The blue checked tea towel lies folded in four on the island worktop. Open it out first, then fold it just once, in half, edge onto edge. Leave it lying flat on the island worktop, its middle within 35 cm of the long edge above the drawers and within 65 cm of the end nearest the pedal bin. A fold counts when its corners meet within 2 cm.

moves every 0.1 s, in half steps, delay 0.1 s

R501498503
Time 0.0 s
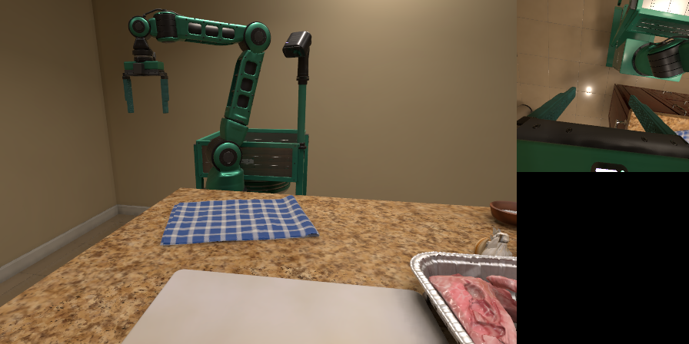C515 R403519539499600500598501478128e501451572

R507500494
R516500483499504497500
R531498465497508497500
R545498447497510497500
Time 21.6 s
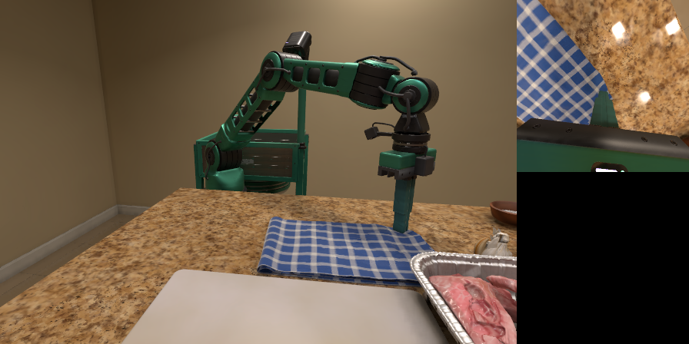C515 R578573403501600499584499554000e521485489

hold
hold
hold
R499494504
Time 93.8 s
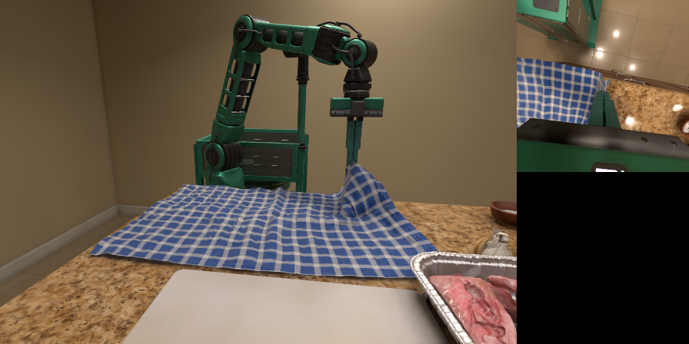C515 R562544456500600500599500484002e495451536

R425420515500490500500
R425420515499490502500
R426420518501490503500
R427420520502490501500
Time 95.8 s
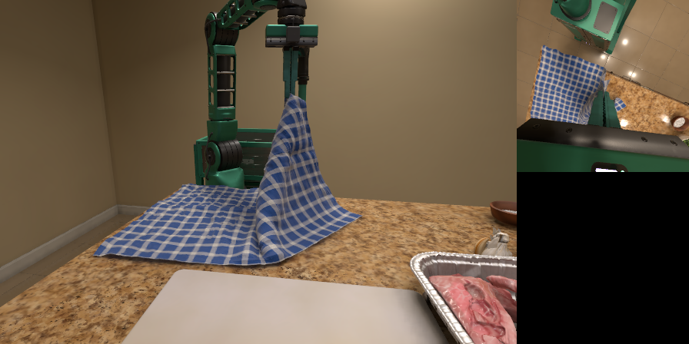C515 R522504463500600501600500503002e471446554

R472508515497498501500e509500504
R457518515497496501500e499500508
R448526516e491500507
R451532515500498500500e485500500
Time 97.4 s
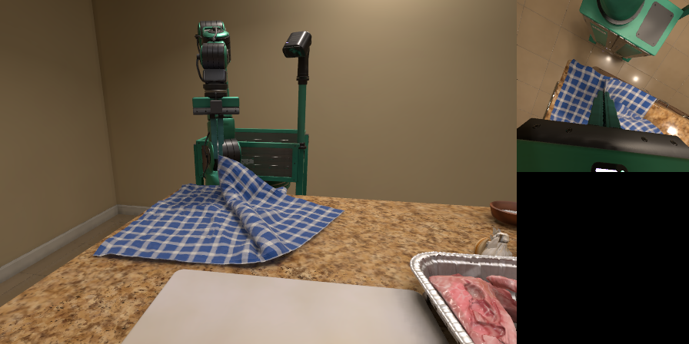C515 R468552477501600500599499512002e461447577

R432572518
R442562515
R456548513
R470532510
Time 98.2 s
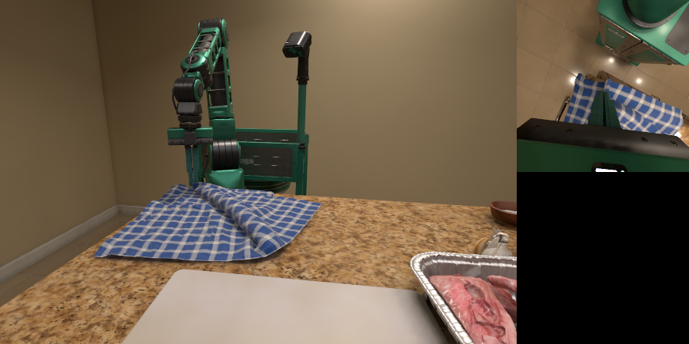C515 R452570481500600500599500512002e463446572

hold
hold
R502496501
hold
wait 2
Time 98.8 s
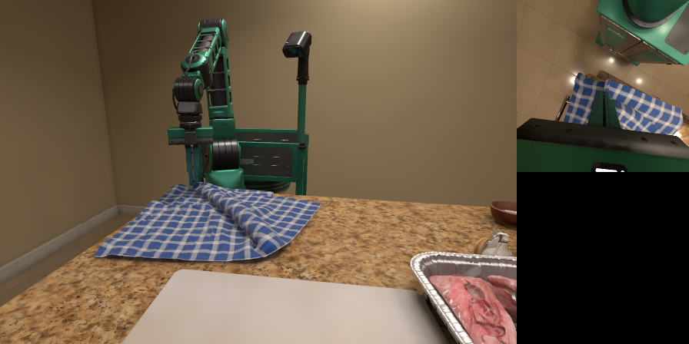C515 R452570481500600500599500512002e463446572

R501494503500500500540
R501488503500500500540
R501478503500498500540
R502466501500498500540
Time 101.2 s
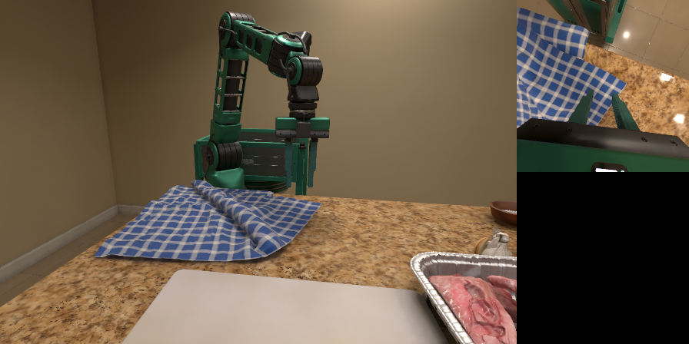C515 R531560441499600500600501496044e488451529

R517502494
hold
hold
hold
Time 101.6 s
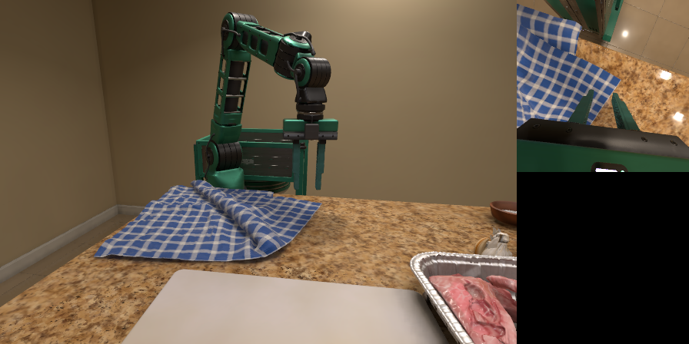C515 R533561440500600500600500496044e489451528

hold
R503506514500508500500
R507516525500516500500
R509530532500522500500
R509540532500524500500
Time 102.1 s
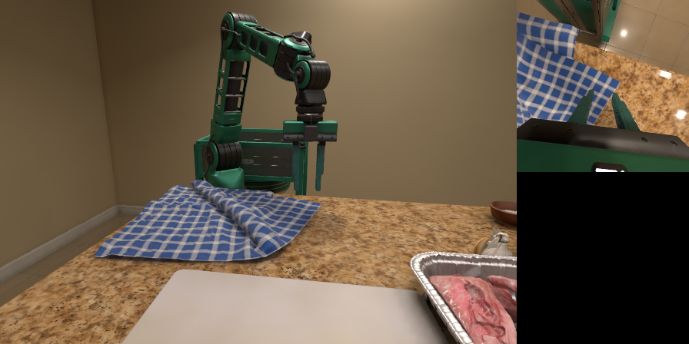C515 R534563443500600500599500488044e488451529

R506538522
R503530510500504500500
R500522504
R501516503
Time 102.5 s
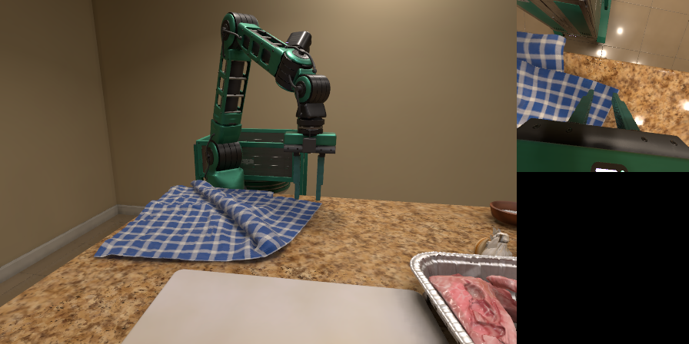C515 R535571446500600500598500479044e489452528

R501514503
R499514502
hold
hold
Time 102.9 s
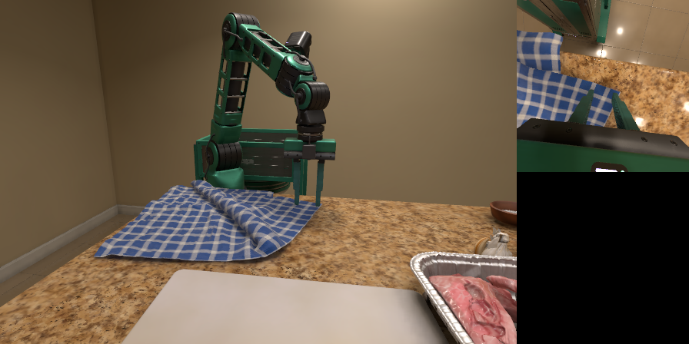C515 R535574447500600500598500479044e490452527

R501504503499500502490
R500504504499500502490
R500504504500500500490
R500504504500500500490
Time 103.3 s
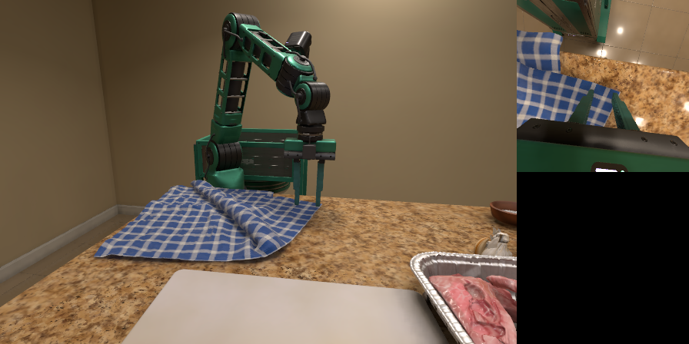C515 R535574447500600500598500479034e490452527

R500504504500500500490
R500504504500500500490
R501504503500500500490
R501504503499500502490
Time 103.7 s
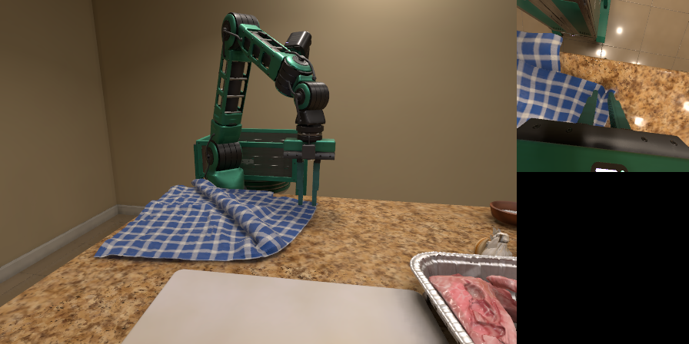C515 R535574447501600500598499479015e489452527

R501504503499500502493
R501504503500500500493
R501504503500500500493
hold
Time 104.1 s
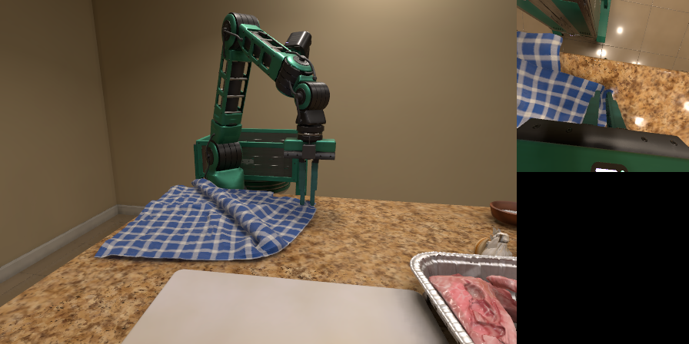C515 R535574447500600500598500479014e490452527

hold
R500506504
R500504504500500500495
hold
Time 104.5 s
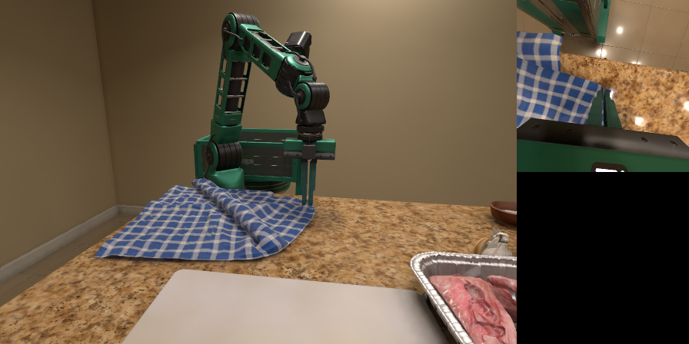C515 R535574447500600500598500479003e490452527

hold
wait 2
R494490500
R486472492
R474446483
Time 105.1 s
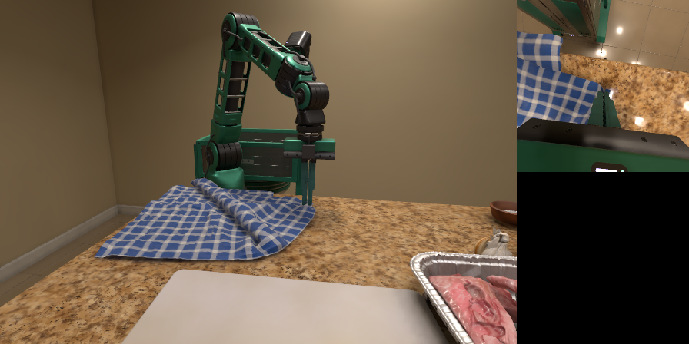C515 R534573447500600500598500479003e489451528

R462428476502498501500
R447422470500496500500
R437426464500496500500
R428428458500494500500
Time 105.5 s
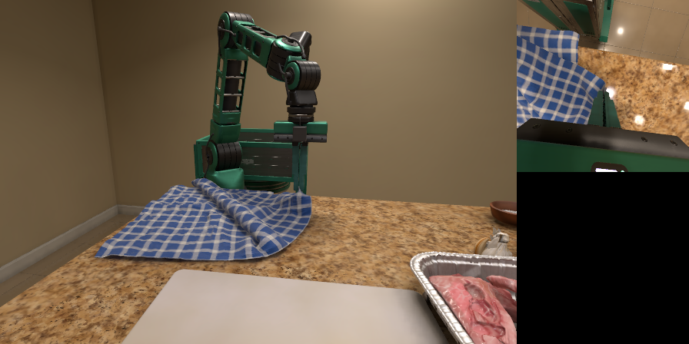C515 R524558441500600500598499480003e484450531

R424434454499494502500
R421436455499494502500
R422438458500492500500
R422440458500492500500
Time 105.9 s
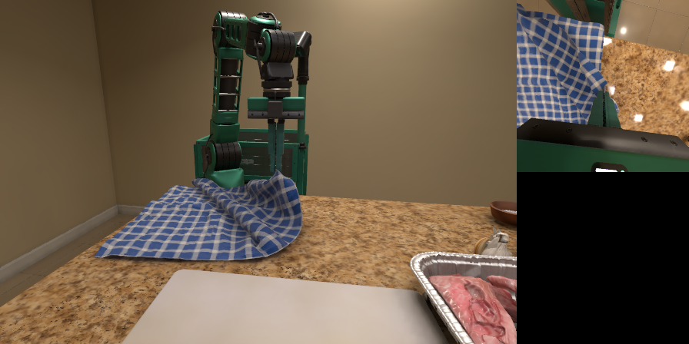C515 R508544431500600500599500485003e480450530

R421438455499492502500
R420444453499494502500
R416454451500492500500
R415486453500492500500
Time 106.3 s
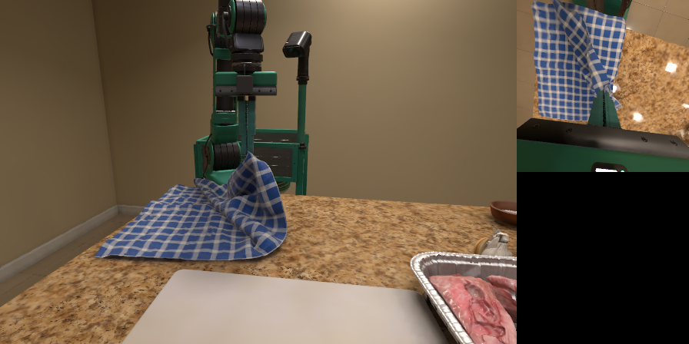C515 R490532420500600500600500491003e476451524

R415516453500492500500
R416542451499492502500
R421554455499492502500
R421560455499492502500
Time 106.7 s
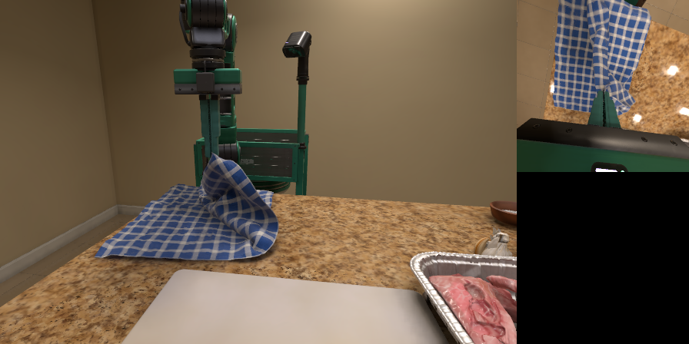C515 R472537410500600500600500497003e473455512

R423558456498494499500
R421558455498492499500
R422558458497492501500
R424562459499494502500
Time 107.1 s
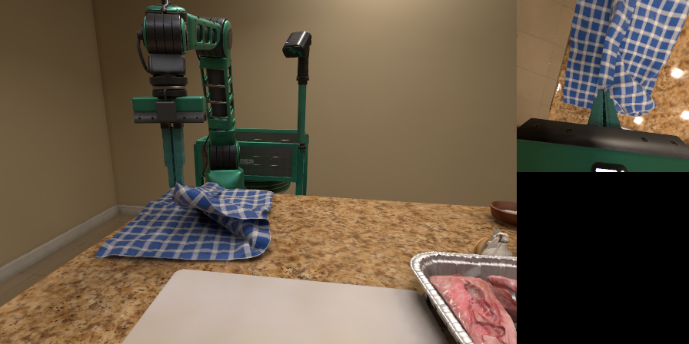C515 R455550400500600501600500503003e468461500

R430564459499496502500
R437568464498496499500
R447562472
R461546480
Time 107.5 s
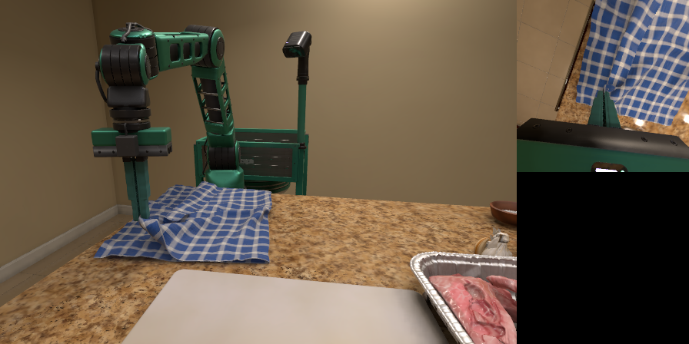C515 R440564391501600500600499506003e462470489

R477530488499500502500
R491514496
hold
hold
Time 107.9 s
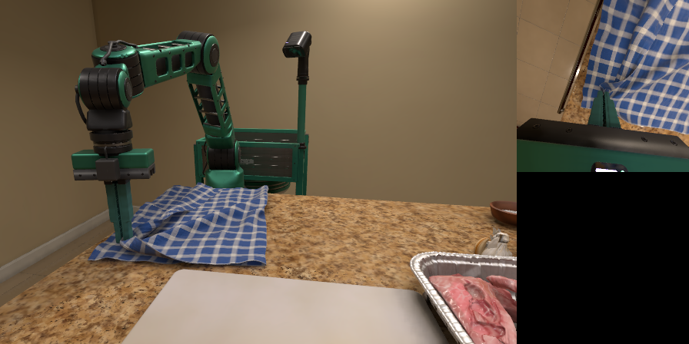C515 R436571388500600500600500506003e461472486

R501498503
hold
R501498503500500500540
R501494503500500500540
R501490503500500500540
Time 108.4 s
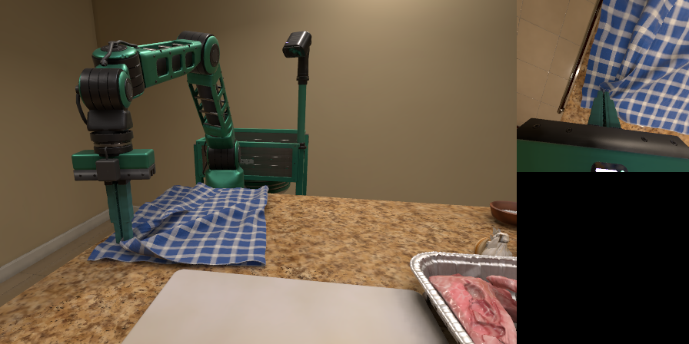C515 R436570388500600500600500506003e460472486

R503486503500500500540
R503482503500500500540
R505478504499500502540
R505478504499500502540
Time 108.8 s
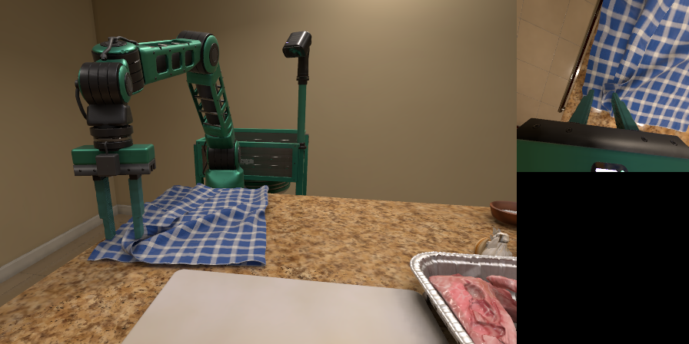C515 R436567388500600500600500505043e461471487

R505486504500498500540
R500494504500500500535
R501498503
hold
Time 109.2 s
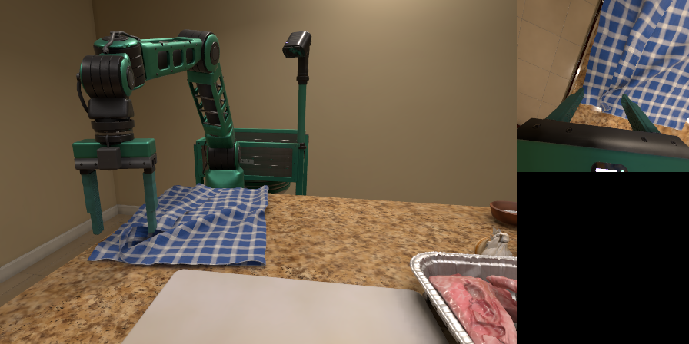C515 R437565388500600500600500506100e461471488

hold
hold
hold
R500514504
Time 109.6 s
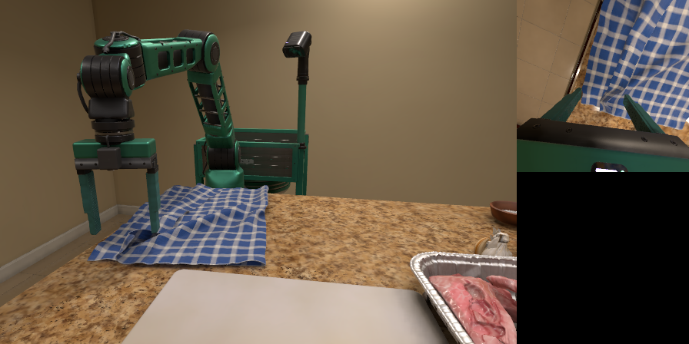C515 R437565388500600500600500506100e461471488

R499530504
R487534499
R475528497
R459516494
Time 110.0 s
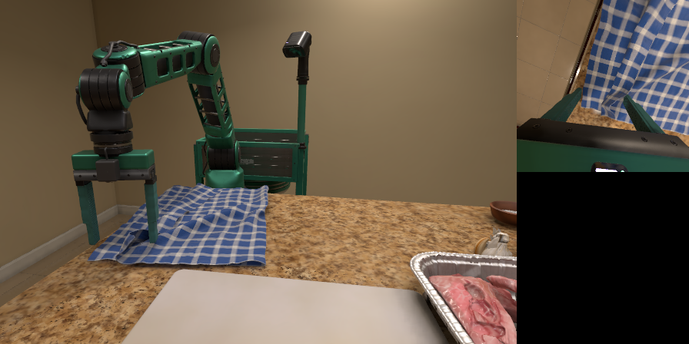C515 R434572388500600500600500506100e460473485

R447504492
R442498489
R444498490
R444498490
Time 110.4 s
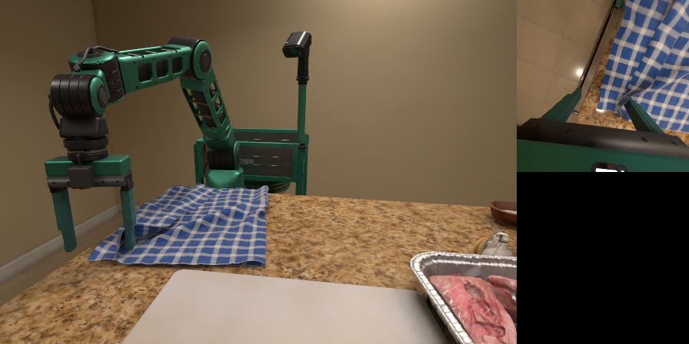C515 R422573385500600500600500506100e453477482

R442498489
R445496491
R447484492
R463456496498498499500
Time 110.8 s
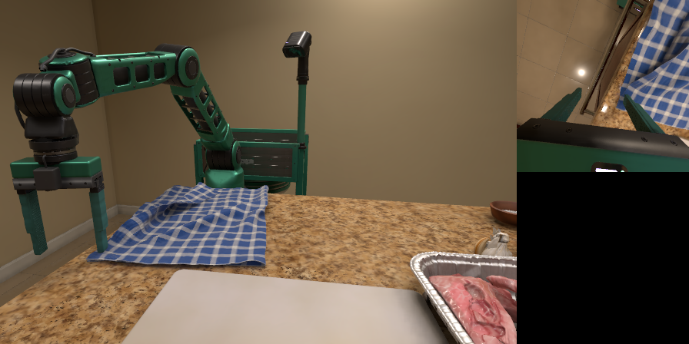C515 R410572383500600500600500506100e444482479

R485432505498496499500
R531436525500490500500
R573456544500484500500
R593464553499480502500
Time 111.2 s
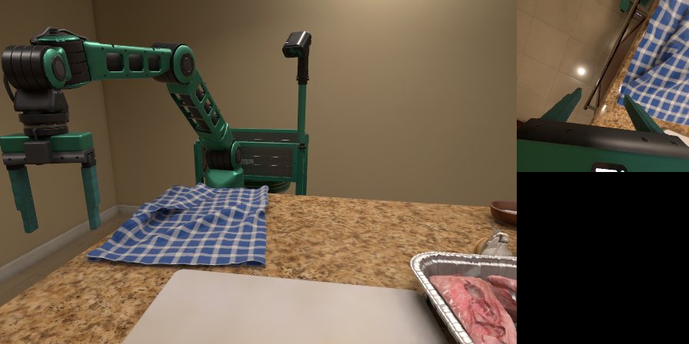C515 R415560387500600500599500513100e447475485

R593464557500480500500
R596466556502480501500
R590470560502480501500e555478520
R589480568500470500500
